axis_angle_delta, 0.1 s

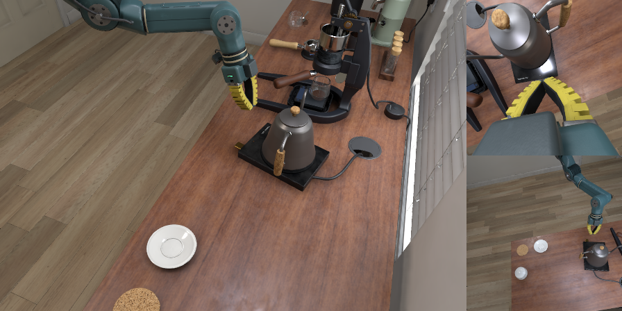R 397 83 172, 34 -6 -94, -16 -99 1, 0. Base. Camera 650 -652 789, -26 64 -72, 92 39 2

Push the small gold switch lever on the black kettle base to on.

position: -1.9 -0.3 -4.4; rotation: 0.10 -0.22 -0.97 2.1; gripper: 0.0
